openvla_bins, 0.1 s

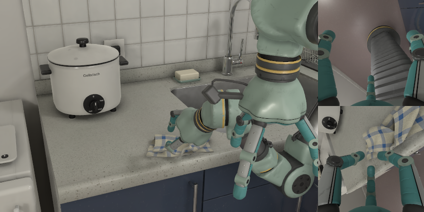R 43 82 964, -41 32 85, 35 92 -18, 31, tips 0 -24 147, 20 12 146, -20 12 146. L 166 92 576, 0 91 41, -37 -38 85, 142, tips 0 82 147, 71 -41 147, -71 -41 147. Camera 1398, 0 -91 -41

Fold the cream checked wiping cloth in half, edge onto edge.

126 124 131 117 127 120 56 128 128 128 128 128 128 128 128 128 128 128 128 128 128 128 255 128 128 128 128 128 128 128 128 128
